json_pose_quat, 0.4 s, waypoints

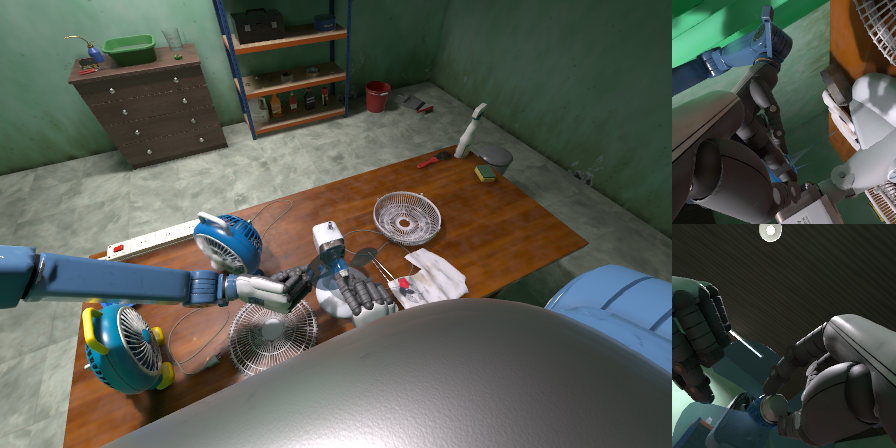R 452 -214 229, 100 -3 0, 0 8 100, 0, tips 4 52 177, 40 83 179, 10 63 99, -14 59 88, -31 58 80. L 524 -127 216, 38 -91 -18, 92 37 8, 0, tips 21 -56 176, 24 -73 178, 9 -62 97, -14 -58 86, -30 -57 78. Camera 125 -33 915, 58 -27 -77, -42 -91 0
{"right": {"position": [0.452, -0.214, 0.229], "rotation": [0.529, 0.487, 0.512, 0.470], "gripper": 0.000, "thumb": [0.004, 0.052, 0.177], "index": [0.040, 0.083, 0.179], "middle": [0.010, 0.063, 0.099], "ring": [-0.014, 0.059, 0.088], "little": [-0.031, 0.058, 0.080]}, "left": {"position": [0.524, -0.127, 0.216], "rotation": [0.548, 0.452, 0.621, -0.332], "gripper": 0.000, "thumb": [0.021, -0.056, 0.176], "index": [0.024, -0.073, 0.178], "middle": [0.009, -0.062, 0.097], "ring": [-0.014, -0.058, 0.086], "little": [-0.030, -0.057, 0.078]}}

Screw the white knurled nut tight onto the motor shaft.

{"right": {"thumb": [0.018, 0.057, 0.175], "index": [0.031, 0.076, 0.175], "middle": [0.010, 0.063, 0.098], "ring": [-0.014, 0.059, 0.087]}, "left": {"thumb": [0.022, -0.060, 0.175], "index": [0.024, -0.069, 0.177], "ring": [-0.015, -0.058, 0.086]}}
